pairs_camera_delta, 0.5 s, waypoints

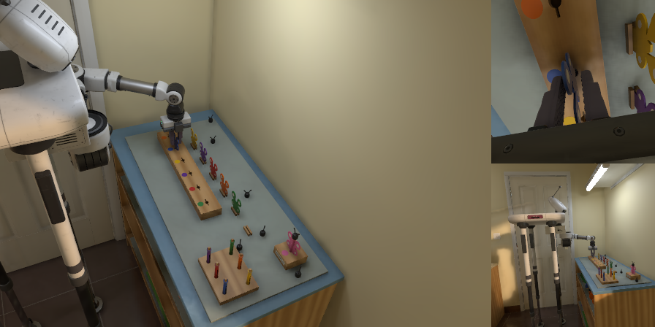R -283 -91 1647, -10 75 66, 89 -23 40, 20. Base. Camera 1117, 9 -75 -66

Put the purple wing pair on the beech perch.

position x=+2 y=-19 z=-16 | base forward=+0 left=+0 turn_left=+0.0
